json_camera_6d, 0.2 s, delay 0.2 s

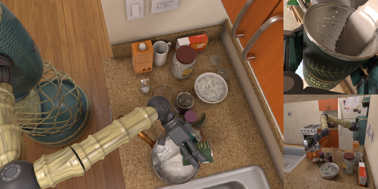R 204 223 872, 62 77 15, 13 -29 95, 73. Camera 1087, 0 -37 -93
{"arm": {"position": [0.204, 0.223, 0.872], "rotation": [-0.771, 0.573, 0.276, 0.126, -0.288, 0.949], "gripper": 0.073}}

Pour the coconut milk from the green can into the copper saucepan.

{"arm": {"position": [0.195, 0.233, 0.868], "rotation": [-0.714, 0.479, 0.510, 0.320, -0.426, 0.847], "gripper": 0.068}}
